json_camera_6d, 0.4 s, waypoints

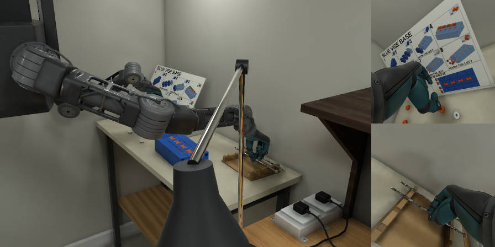R 263 132 1273, 0 94 34, 87 -17 46, 1, tips 15 39 124, 23 55 125, 7 55 125, -10 40 60. L -144 -73 1580, 5 91 41, -55 37 -75, 14, tips 18 -27 106, 17 -68 107, 6 -43 75, -10 -40 66. Base. Camera 595, 0 -94 -34
{"right": {"position": [0.263, 0.132, 1.273], "rotation": [-0.491, -0.300, 0.818, 0.871, -0.166, 0.462], "gripper": 0.001, "thumb": [0.015, 0.039, 0.124], "index": [0.023, 0.055, 0.125], "middle": [0.007, 0.055, 0.125], "ring": [-0.010, 0.040, 0.060]}, "left": {"position": [-0.144, -0.073, 1.580], "rotation": [0.834, 0.190, -0.518, -0.549, 0.368, -0.750], "gripper": 0.014, "thumb": [0.018, -0.027, 0.106], "index": [0.017, -0.068, 0.107], "middle": [0.006, -0.043, 0.075], "ring": [-0.010, -0.040, 0.066]}, "base": [0.000, 0.000, 0.000]}

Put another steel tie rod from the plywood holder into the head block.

{"right": {"position": [0.230, 0.112, 1.229], "rotation": [-0.446, -0.246, 0.860, 0.894, -0.153, 0.420], "gripper": 0.000, "thumb": [0.016, 0.050, 0.120], "index": [0.022, 0.050, 0.123], "middle": [0.006, 0.051, 0.123], "ring": [-0.010, 0.042, 0.056]}, "left": {"position": [-0.144, -0.073, 1.580], "rotation": [0.834, 0.190, -0.518, -0.549, 0.368, -0.750], "gripper": 0.014, "thumb": [0.018, -0.026, 0.106], "index": [0.017, -0.068, 0.107], "middle": [0.006, -0.043, 0.074], "ring": [-0.010, -0.040, 0.066]}, "base": [0.000, 0.000, 0.000]}
